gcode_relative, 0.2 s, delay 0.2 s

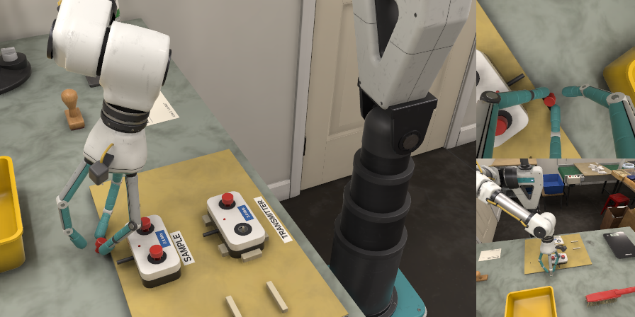R 584 143 25, 34 3 -94, 56 -81 17, 23, tips 0 -18 199, 15 9 200, -16 9 199. Camera 541 722 587, -23 -76 -61, -95 30 -1

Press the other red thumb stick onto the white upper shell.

G91 G1 X0.0 Y0.0 Z0.0 A0.0 B0.0 C0.0 S0.0
M100 (thumb) 0.0 3.3 -1.0
M100 (index) -3.5 -2.0 -1.0
M100 (middle) 3.5 -2.4 -0.5
